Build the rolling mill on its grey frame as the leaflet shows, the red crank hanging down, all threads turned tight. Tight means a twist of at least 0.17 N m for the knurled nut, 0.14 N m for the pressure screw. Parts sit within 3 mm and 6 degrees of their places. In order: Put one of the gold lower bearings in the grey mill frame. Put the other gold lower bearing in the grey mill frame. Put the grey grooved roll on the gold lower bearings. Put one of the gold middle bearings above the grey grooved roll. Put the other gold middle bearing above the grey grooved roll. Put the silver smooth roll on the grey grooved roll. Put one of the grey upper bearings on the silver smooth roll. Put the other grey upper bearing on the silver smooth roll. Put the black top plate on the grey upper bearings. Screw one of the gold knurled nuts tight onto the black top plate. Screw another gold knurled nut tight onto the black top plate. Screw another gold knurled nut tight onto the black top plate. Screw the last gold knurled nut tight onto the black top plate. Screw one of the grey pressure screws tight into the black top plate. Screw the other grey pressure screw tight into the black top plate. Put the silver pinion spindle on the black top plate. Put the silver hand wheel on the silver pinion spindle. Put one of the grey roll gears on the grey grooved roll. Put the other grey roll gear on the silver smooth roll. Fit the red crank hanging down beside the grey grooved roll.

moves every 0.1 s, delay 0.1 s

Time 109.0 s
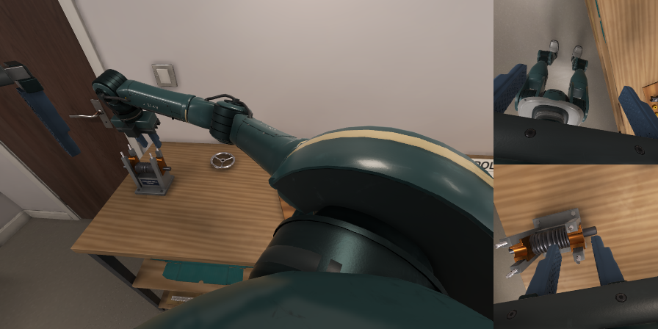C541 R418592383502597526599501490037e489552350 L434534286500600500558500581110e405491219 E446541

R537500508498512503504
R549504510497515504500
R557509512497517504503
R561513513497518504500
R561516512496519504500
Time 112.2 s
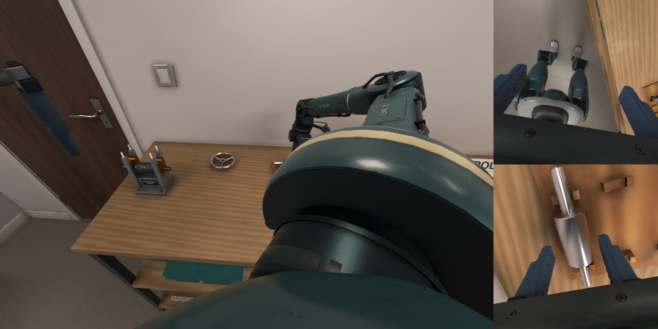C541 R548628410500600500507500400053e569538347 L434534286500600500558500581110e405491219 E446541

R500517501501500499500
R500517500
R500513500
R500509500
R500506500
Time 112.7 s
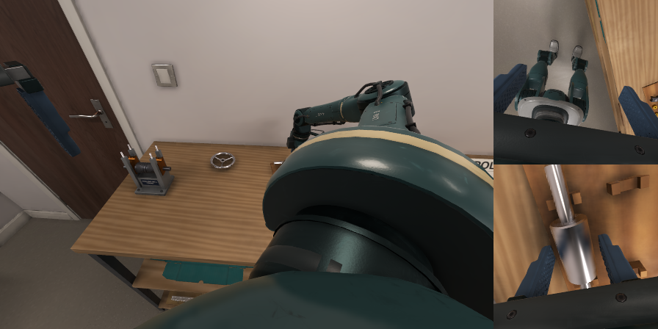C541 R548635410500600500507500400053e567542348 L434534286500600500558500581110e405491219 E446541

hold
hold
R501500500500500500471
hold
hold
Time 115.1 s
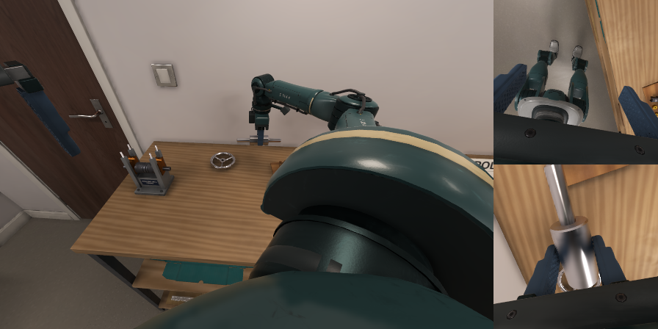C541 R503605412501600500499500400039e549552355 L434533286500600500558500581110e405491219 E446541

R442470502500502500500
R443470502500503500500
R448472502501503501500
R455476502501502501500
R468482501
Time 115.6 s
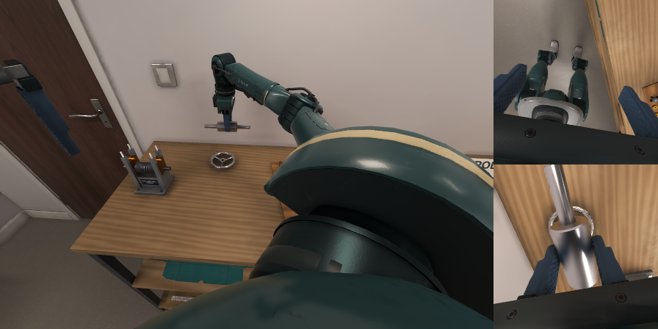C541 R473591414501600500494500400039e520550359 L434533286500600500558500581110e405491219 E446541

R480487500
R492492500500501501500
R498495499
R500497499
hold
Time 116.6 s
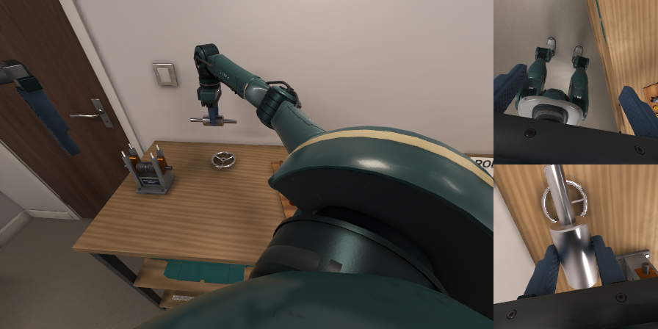C541 R465587414500600500493500400039e514548359 L434533286500600500558500581110e405491218 E446541

B511521501
B513525501
B515528500
B516531500
B517534501
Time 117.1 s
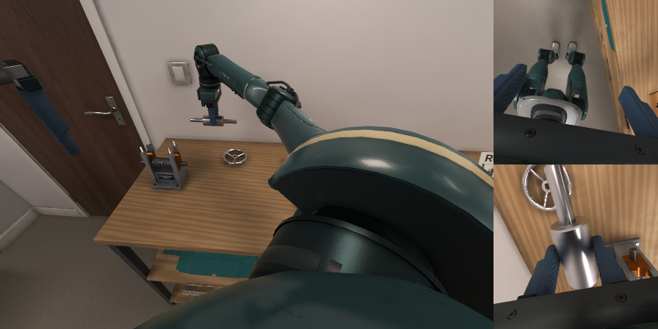C541 R465587414500600500493500400039e514548359 L434533286500600500558500581110e405491218 E446541

B518535501
B519536501
B519537501
B519537501
B518536501
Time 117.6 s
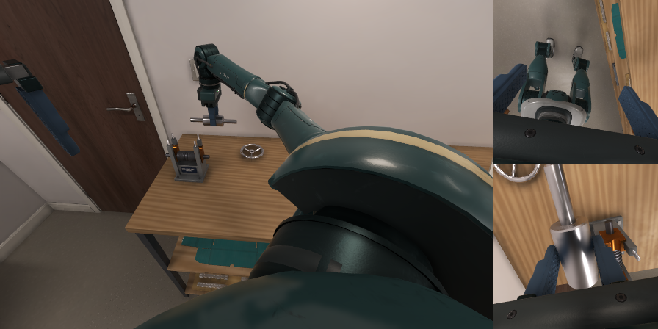C541 R465587414500600500493500400039e514548359 L434533286500600500558500581110e405491218 E446541

B517534501
B517532501
B516530500
B514527500
B511523501
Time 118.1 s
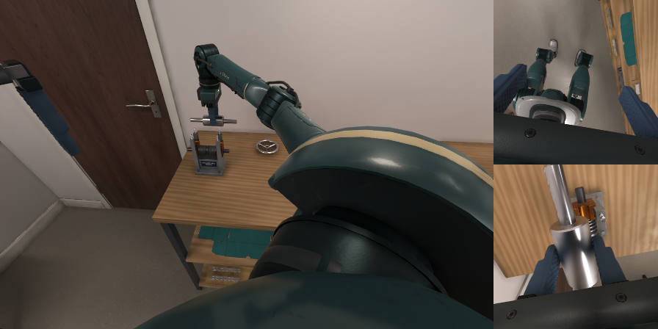C541 R466587414500600500493500400039e515548359 L434533286500600500558500581110e405491219 E446541

B509518501
B507514500
B505509500
B503505500
hold
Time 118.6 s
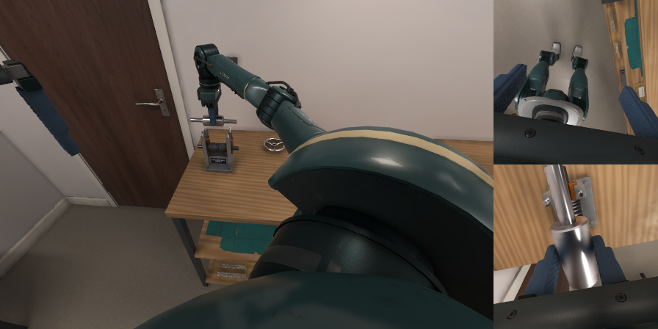C541 R466587414500600500493500400039e515548359 L434533286500600500558500581110e405491219 E446541

hold
hold
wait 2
R501498500
R502500501
R503505501501501500500
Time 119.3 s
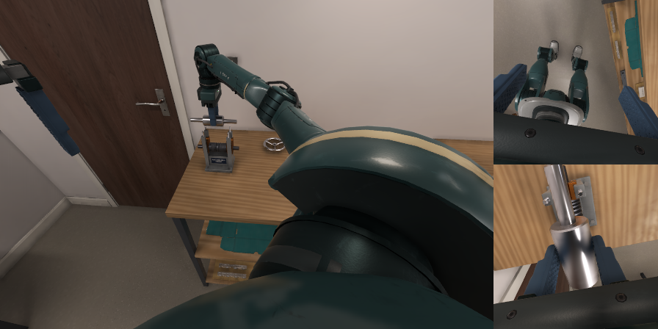C541 R466588414500600500493500400039e514548359 L434533286500600500558500581110e405491219 E446541

R503509501
R502514501
R502517500
R501518500
R500516500
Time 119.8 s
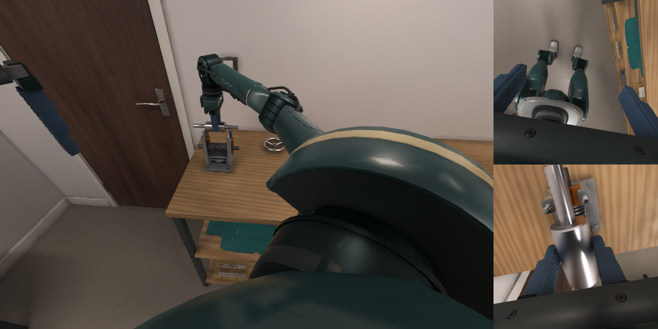C541 R467596415500600501492501400039e516552358 L434533286500600500558500581110e405491219 E446541

R499511499
R500505499
R500500499
hold
hold
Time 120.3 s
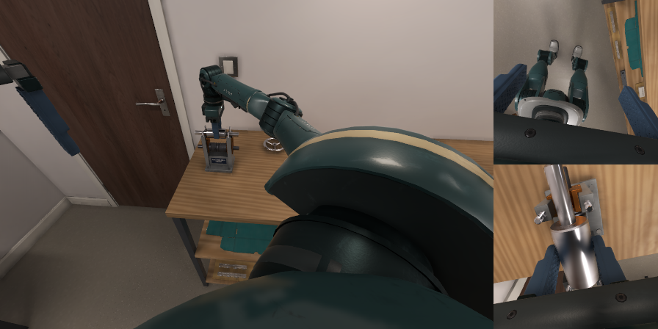C541 R467602415500600501492501400039e516554358 L434533286500600500558500581110e405491219 E446541

hold
hold
hold
R501494499
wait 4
R499498500500500499500
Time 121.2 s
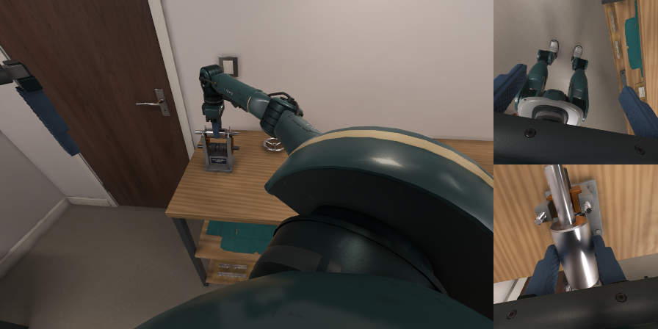C541 R467601415500600501492501400039e517554358 L434533286500600500558500581110e405491219 E446541

hold
R499499499
R501501499
R501502500
R500502500
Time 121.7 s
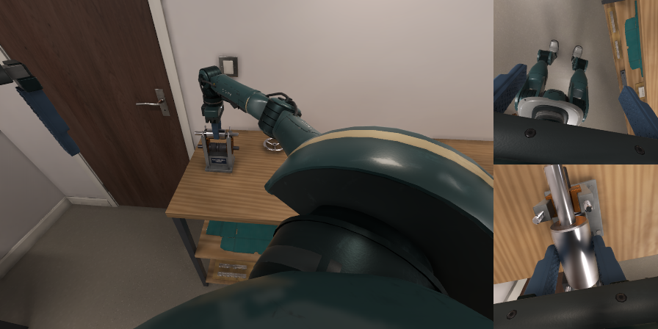C541 R467603415501600501492501400039e516554358 L434533286500600500558500581110e405491219 E446541

R499502499
R500502499
R500502499
R500502499
R500502499
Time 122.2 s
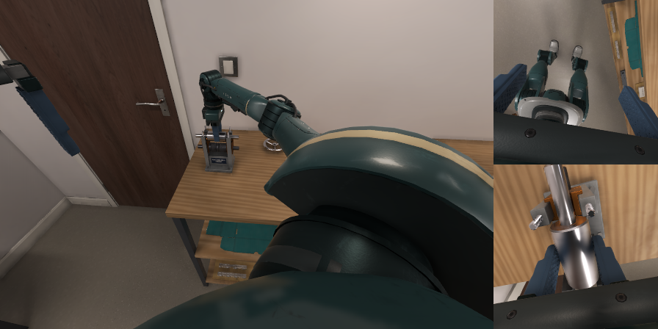C541 R467606415501600501492501400039e515556358 L434533286500600500558500581110e405491219 E446541

R500502500
R500502500
R500502499
R500502499
R500502499
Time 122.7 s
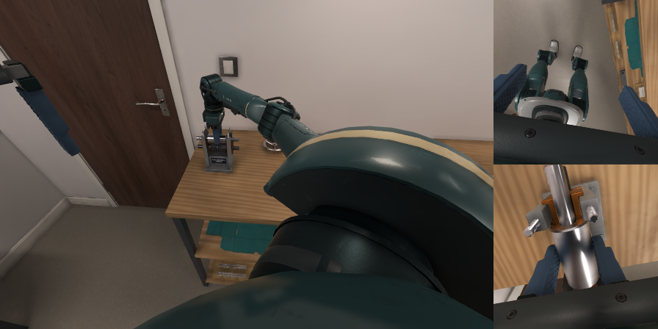C541 R467609415501600501492501400039e515556358 L434533286500600500558500581110e405491219 E446541

R500504499500501500500
R500497500500500500500
hold
hold
hold
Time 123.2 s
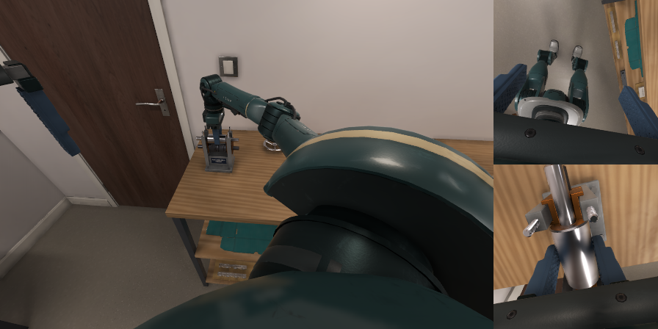C541 R467609415501600501492501400039e515556358 L434533286500600500558500581110e405491219 E446541

hold
R500497499
R500500499500501500510
hold
hold
hold
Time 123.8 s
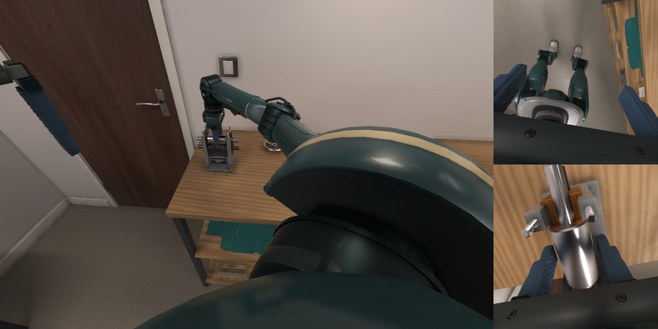C541 R467609415501600501491501400049e515556358 L434533286500600500558500581110e405491219 E446541

R501498500
R501493500
R500486500
R500479500
R500473500
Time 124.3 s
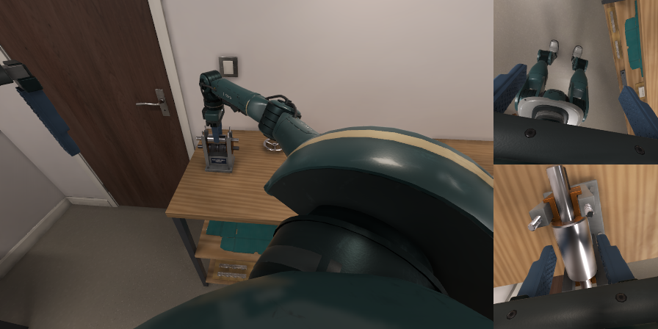C541 R467603415501600501491501400049e516554358 L434533286500600500558500581110e405491219 E446541

R500472500
R500476500
R500483500
R501490500
hold
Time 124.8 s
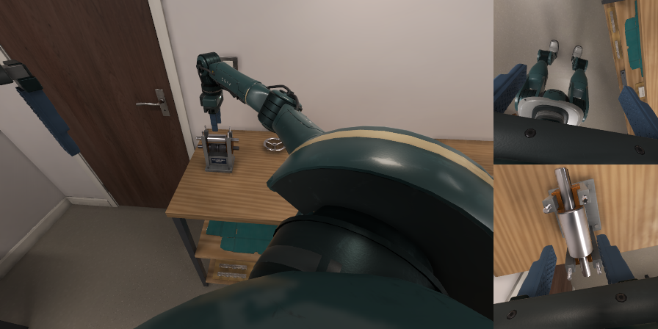C541 R467592415501600501491501400049e515550359 L434533286500600500558500581110e405491219 E446541

R500500500
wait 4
R500501500
hold
R499501501
hold
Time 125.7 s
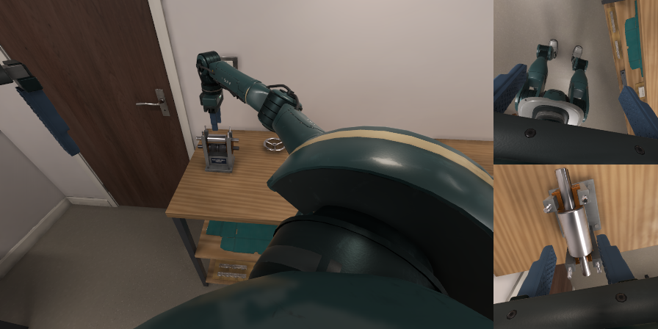C541 R467592415501600501491501400049e515550359 L434533286500600500558500581110e405491219 E446541

R500500500
B501501500
B508505500
B521512500
B534520500
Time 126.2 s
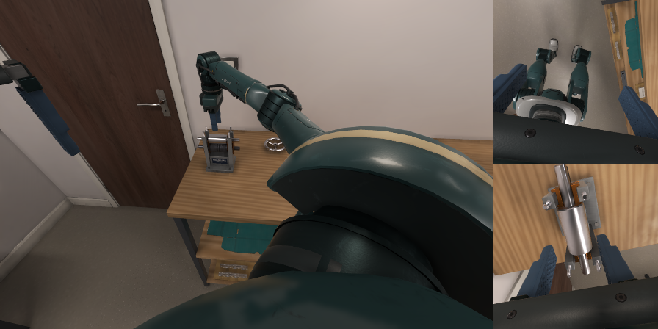C541 R466592415501600501491501400049e514550359 L434533286500600500558500581110e404491219 E446541

B542525500
B544526500
B540523500
B530517499
B515509499
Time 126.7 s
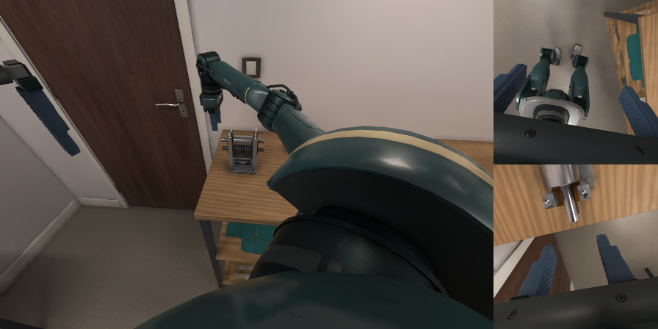C541 R467592415501600501491501400049e516550359 L434534286501600500558500581110e406491219 E446541

hold
hold
hold
hold
hold
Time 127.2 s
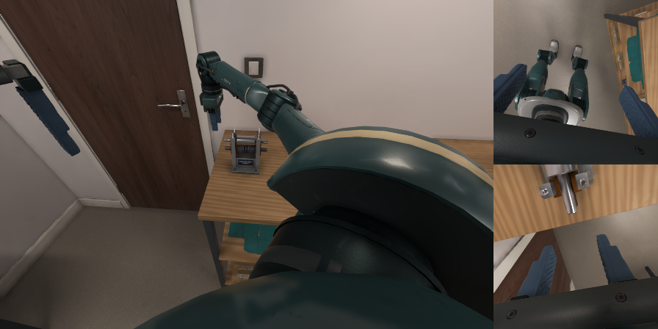C541 R467592415501600501491501400049e515550359 L434533286500600500558500581110e405491219 E446541

hold
hold
hold
hold
R508500498501498500500
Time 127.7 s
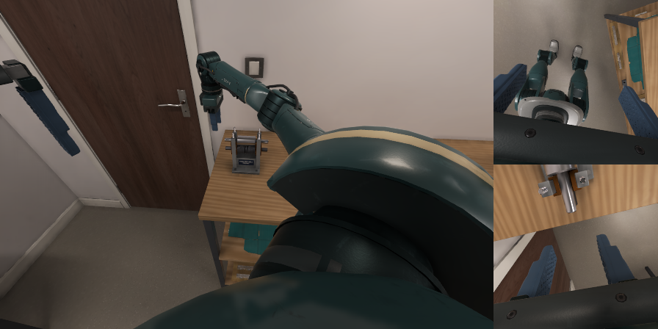C541 R467592415501600501491501400049e515550359 L434533286500600500558500581110e405491219 E446541

R518499496502496499497
R531498493502493499500
R542497489503490498500
R553497487504488498500
R560498485505487497500
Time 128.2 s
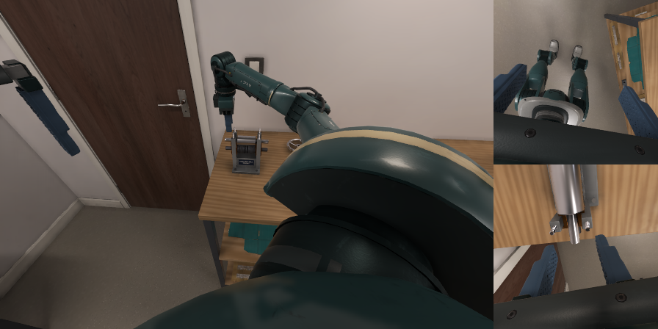C541 R485591411503600507506507400046e539551358 L434533286500600500558500581110e405491219 E446541

R563499485505486497500
R562501484505485497497
R562505484505486496500
R562508485504487496496
R561511485504487496500e540459464
